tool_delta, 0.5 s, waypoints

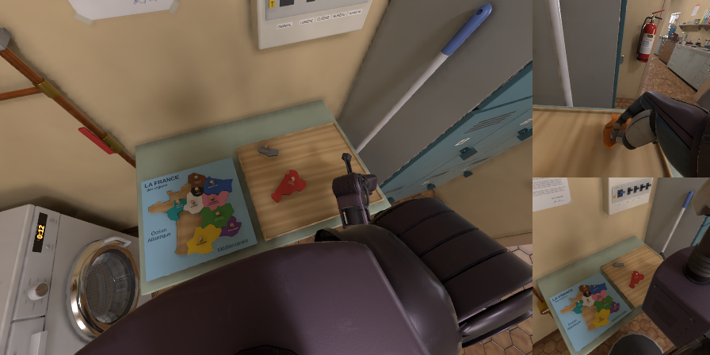R 310 603 306, 3 85 53, 100 0 -6, 1, tips 13 30 104, 14 49 106, 6 37 54, -8 34 48, -18 34 44. Camera 1545, 0 89 45, 100 0 0

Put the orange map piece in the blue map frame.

R505464495519499469499t502510497i501490497m500501499r499501499l500501499
